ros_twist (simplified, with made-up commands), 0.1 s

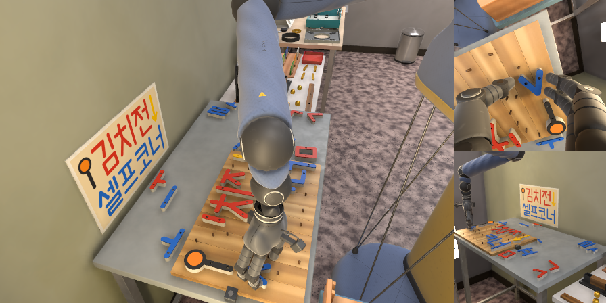R 633 261 62, 3 2 -100, 68 73 3, 58, tips 0 -41 176, 15 39 178, -15 40 178. Base. Camera 685 655 724, 4 -78 -62, -100 0 -5

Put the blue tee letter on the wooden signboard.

twist: {linear: {x: 0.000, y: 0.000, z: 0.000}, angular: {x: 0.03, y: -0.01, z: 0.00}}
gripper: {position: 0.059}
thumb: {thumb_x: 0.000, thumb_y: 0.000, thumb_z: 0.000}
index: {index_x: 0.000, index_y: 0.012, index_z: -0.001}
middle: {middle_x: 0.000, middle_y: 0.000, middle_z: 0.000}
cmd_vel: {linear: {x: 0.000, y: 0.000}, angular: {z: 0.00}}
